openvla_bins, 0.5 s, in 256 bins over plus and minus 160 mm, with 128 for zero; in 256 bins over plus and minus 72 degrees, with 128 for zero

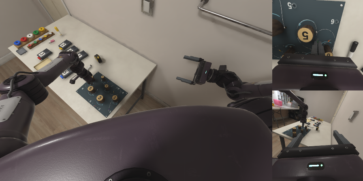R 248 -121 544, -92 -33 23, 34 -94 4, 110. L -361 -58 816, 1 43 90, -76 -58 28, 2. Base. Camera 762, 0 -43 -90

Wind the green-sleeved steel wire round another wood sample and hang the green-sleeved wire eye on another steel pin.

128 128 128 128 128 128 255 96 168 117 127 108 86 1 128 128 128
